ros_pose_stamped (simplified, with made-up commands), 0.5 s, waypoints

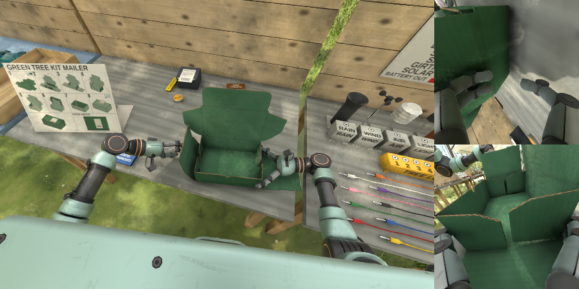R 454 -106 36, -3 98 -19, 99 0 -14, 126, tips 0 -92 134, 12 97 133, -12 96 132. L 460 196 67, 33 -74 -59, 6 64 -76, 41, tips 0 30 129, 12 -29 130, -12 -29 131. Base. Head 7 56. Camera 123 9 660, 55 7 -83, 12 -99 0
right_pose: {position: {x: 0.4542, y: -0.1062, z: 0.0363}, orientation: {x: -0.577, y: -0.512, z: -0.409, w: 0.487}}
right_gripper: {position: 0.1261}
right_thumb: {thumb_x: 0.0000, thumb_y: -0.0924, thumb_z: 0.1335}
right_index: {index_x: 0.0115, index_y: 0.0974, index_z: 0.1325}
right_middle: {middle_x: -0.0115, middle_y: 0.0962, middle_z: 0.1324}
left_pose: {position: {x: 0.4597, y: 0.1957, z: 0.0671}, orientation: {x: -0.041, y: 0.891, z: -0.421, w: 0.163}}
left_gripper: {position: 0.0415}
left_thumb: {thumb_x: 0.0000, thumb_y: 0.0298, thumb_z: 0.1294}
left_index: {index_x: 0.0115, index_y: -0.0287, index_z: 0.1304}
left_middle: {middle_x: -0.0115, middle_y: -0.0289, middle_z: 0.1309}
base: {forward: 0.0000, left: 0.0000, turn_left: 0.000}
head: {pan: 0.120, tilt: 0.980}

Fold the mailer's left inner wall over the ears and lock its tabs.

right_pose: {position: {x: 0.4545, y: -0.1061, z: 0.0362}, orientation: {x: -0.577, y: -0.512, z: -0.409, w: 0.487}}
right_thumb: {thumb_x: 0.0000, thumb_y: -0.0897, thumb_z: 0.1353}
right_index: {index_x: 0.0115, index_y: 0.0940, index_z: 0.1347}
right_middle: {middle_x: -0.0115, middle_y: 0.0959, middle_z: 0.1331}
left_pose: {position: {x: 0.4724, y: 0.1330, z: 0.0831}, orientation: {x: 0.083, y: 0.878, z: -0.438, w: 0.172}}
left_gripper: {position: 0.0472}
left_thumb: {thumb_x: 0.0000, thumb_y: 0.0323, thumb_z: 0.1294}
left_index: {index_x: 0.0115, index_y: -0.0325, index_z: 0.1305}
left_middle: {middle_x: -0.0115, middle_y: -0.0305, middle_z: 0.1309}
base: {forward: 0.0000, left: -0.0001, turn_left: 0.000}
head: {pan: 0.118, tilt: 0.980}
